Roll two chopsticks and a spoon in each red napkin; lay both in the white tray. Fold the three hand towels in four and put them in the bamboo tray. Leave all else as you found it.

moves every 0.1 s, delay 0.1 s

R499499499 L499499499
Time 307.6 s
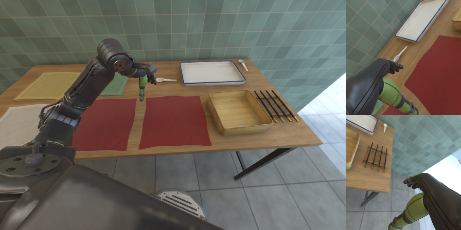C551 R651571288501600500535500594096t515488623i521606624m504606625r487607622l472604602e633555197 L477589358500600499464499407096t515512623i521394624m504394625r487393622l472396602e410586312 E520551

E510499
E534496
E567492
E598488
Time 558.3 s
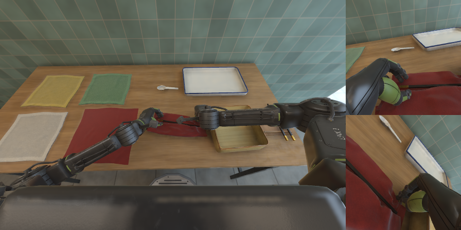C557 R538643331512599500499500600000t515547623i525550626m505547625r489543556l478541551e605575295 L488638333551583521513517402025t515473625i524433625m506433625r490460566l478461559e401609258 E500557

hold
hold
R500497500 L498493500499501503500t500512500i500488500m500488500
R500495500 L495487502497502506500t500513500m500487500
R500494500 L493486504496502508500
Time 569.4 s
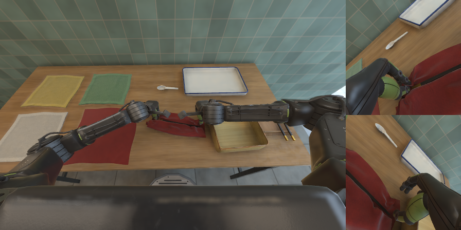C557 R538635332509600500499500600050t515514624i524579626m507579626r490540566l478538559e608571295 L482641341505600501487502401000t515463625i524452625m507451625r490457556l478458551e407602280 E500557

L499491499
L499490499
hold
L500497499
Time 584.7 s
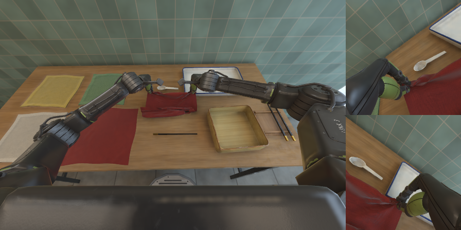C557 R532628371493599513499486599000t513534625i523546624m508548625r490543556l478542551e600569301 L473627373507599514501514401000t515463625i524452625m507451625r490457556l478458551e412595290 E500557

hold
hold
R500496493499500500500 L500496493498500500500
R501492486497500500500 L500492487496500500500
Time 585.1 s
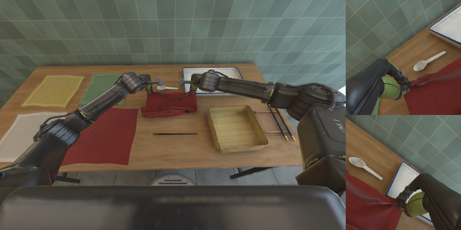C557 R532628371492599513499487599000t513534625i523546624m508548625r490543556l478542551e600569301 L473627373507599514501514401000t515463625i524452625m507451625r490457556l478458551e412595290 E500557

R501490483496501499500 L501490484496500500500e495494502
R500492483495500499500 L501491483496500500500
R500493483495500500500 L500492483495500500500
R501493482495500500500 L500493482495500500500
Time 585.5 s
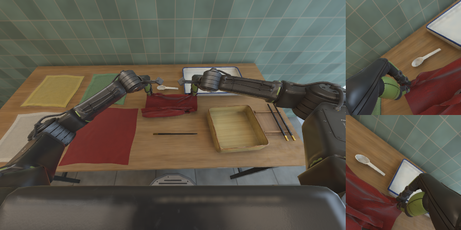C557 R532624363493600506499494600000t513534625i523546624m508548625r490543556l478542551e602566300 L473623365507600506501506400000t515463625i524452625m507451625r490457556l478458551e409593290 E500557

R501495482495500500500 L500495481495500500500
R500497481495500500500e503494499 L501497481494500500500
R500500480495500500500 L501500481494500500500
R501503480494500500500 L500502480494500500500
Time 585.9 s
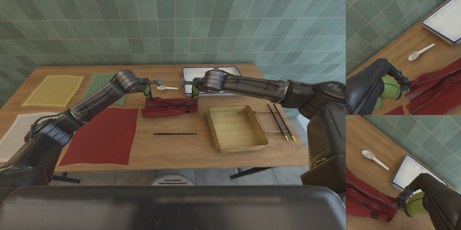C557 R532624356493600500499500600000t513534625i523546624m508548625r490543556l478542551e604565299 L473622358507600499501499400000t515462625i524452625m507451625r490457556l478458551e408593290 E500557

R501506479494500499500 L500505479494500500500
R500507479494500499500 L501506479494500500500
R500509478493500500500 L500508478494500500500
R500509478493500500500 L500509478494500500500
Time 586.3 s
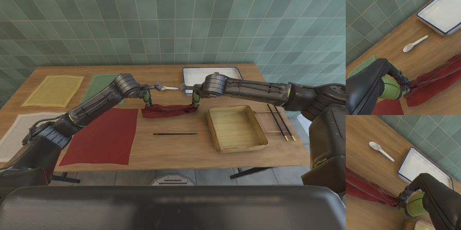C557 R532627347494599491499509600000t513534625i523546624m508548625r490543556l478542551e606565298 L474625348507599491501490400000t515462625i524452625m507451626r490457556l478458551e407594288 E500557

R501508478494500500500 L500509478493500500500
R501508478494500500500 L501508478493500500500
R501506477494500500500e503500498 L501505476494500500500
R500504475495500500500e503499498 L501503475495500500500
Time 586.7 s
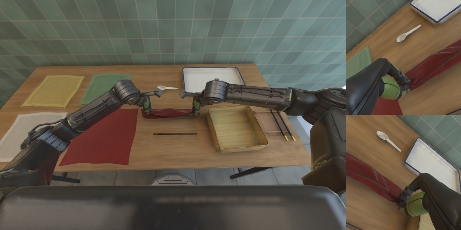C557 R532630337493598481499519598000t513534625i523546624m508548625r490543556l478542551e607567296 L474629339507598481501481402000t515462625i524452625m507451626r490457556l478458551e405595285 E500557

R500502473495500500500 L501502473495500500500
R501502471494500500500 L501501470494500500500e494500494
R501502470494500500500 L500501469494500500500
R501501470495500499500 L500500470494500500500
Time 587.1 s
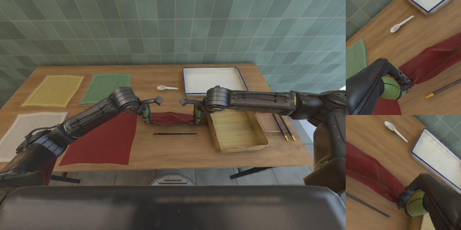C557 R532632324493596473499527596000t513534625i523546624m508548625r490543556l478542551e609567295 L474630326507596473501473404000t515462625i524452625m507451626r490457556l478458551e403597282 E500557

R500500473495499499500 L501500473495500499500
R500500477496500500500 L501500477496500500500
R500500484497500500500 L500500485497500500500
R501499491 L500498491
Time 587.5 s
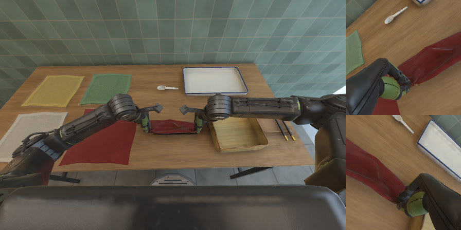C557 R532632313494594467499533594000t513534625i523546624m508548625r490543556l478542551e610569293 L474631315507594467501467406000t515462625i524452625m507451626r490457556l478458551e402598279 E500557

R500492497499500500500 L500492497499500500500
R500485501 L500485501
R500478504e501485504 L500478504
R500474504 L501474505e500485516
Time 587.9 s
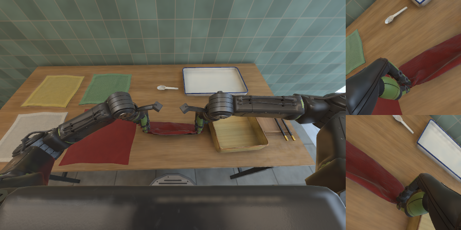C557 R533628313494594466499534594000t513534625i523546624m508548625r490543556l478542551e611567293 L474626315507594466501465406000t515462625i524452625m507451626r490457556l478458551e402597280 E500557

R499473504 L501474505e497479518
R499474504 L499475504e497477517
R500477504 L499477504e496478514
R500480503501500500500 L500479504e496478513
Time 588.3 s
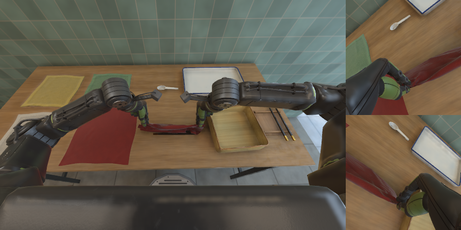C557 R532617315494594466499534594000t513534625i523546624m508548625r490543556l478542551e611561295 L474615317507594466501466406000t515462625i524452625m507451626r490457556l478458551e401589287 E500557

R500481503 L501481504501500499500e496478511
R500482503502500500500 L500482504502500499500e495480508
R500482504 L500483504502500500500e496480508
R500484503502500500500 L500485503502500500500e499484507
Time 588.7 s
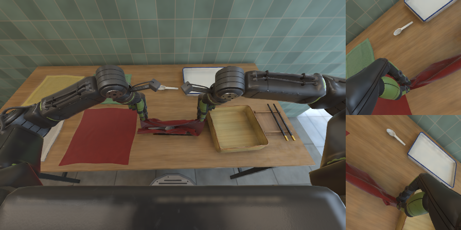C557 R532609317494595468499532595000t513534625i523546624m508548625r490543556l478542551e611556295 L474607319507594468501468405000t515462625i524452625m507451626r490457556l478458551e399580291 E500557

R500491502 L500491502
hold
hold
L500499499
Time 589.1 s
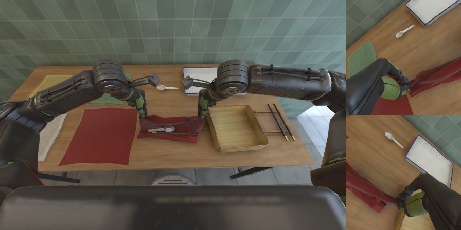C557 R533606318494595469499531595000t513534625i523546624m508548625r490543556l478542551e611554296 L474604320507595469501469405000t515462625i524452625m507451626r490457556l478458551e399575293 E500557

hold
hold
hold
R500495499 L500495500501500500500
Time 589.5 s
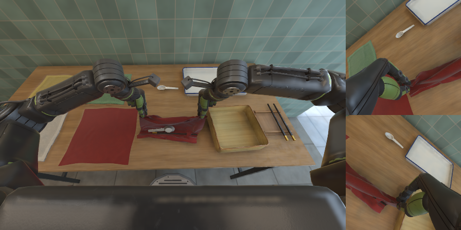C557 R532606318494595469499531595000t513534625i523546624m508548625r490543556l478542551e611554296 L474604320507595469501469405000t515462625i524452625m507451626r490457556l478458551e399575293 E500557

R500491500501500500500 L500491501e499490503
R500489501 L500489501501500500500e498486504
R500489501501500500500 L500489501502500500500e500486504
R500488502502500500500 L500489502502500500500
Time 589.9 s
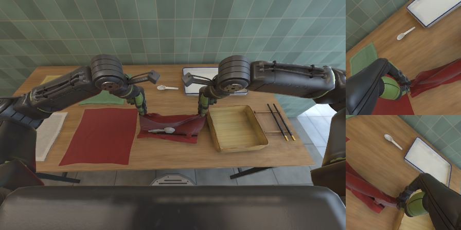C557 R532602319493595470499530596000t513534625i523546624m508548625r490543556l478542551e611552296 L474600321507595471501471404000t515462625i524452625m507451626r490457556l478458551e398571295 E500557

R499488502502499500500 L500488503502500500500
R499488502502499500500 L500487503502500500500
R500487503503500500500 L500487503502500500500
R500487503 L500487503503500500500
